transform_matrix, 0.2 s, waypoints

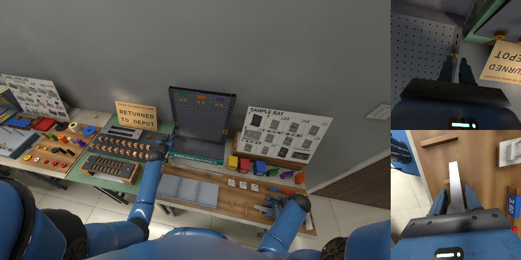R 303 -368 18, 3 26 -97, 99 -13 0, 43. L 643 204 168, 90 -11 -43, 12 99 0, 20. Base. Camera 106 6 925, 62 5 -78, 8 -100 0
right matrix: 0.128 0.991 0.034 0.303 0.957 -0.132 0.258 -0.368 0.261 0.000 -0.965 0.018; gripper: 0.043
left matrix: -0.428 0.120 0.896 0.643 0.054 0.993 -0.107 0.204 -0.902 0.003 -0.431 0.168; gripper: 0.020
base: 0.000 0.000 0.000

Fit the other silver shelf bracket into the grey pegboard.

right gripper: 0.003
left matrix: -0.428 0.120 0.896 0.643 0.054 0.993 -0.107 0.204 -0.902 0.003 -0.431 0.169
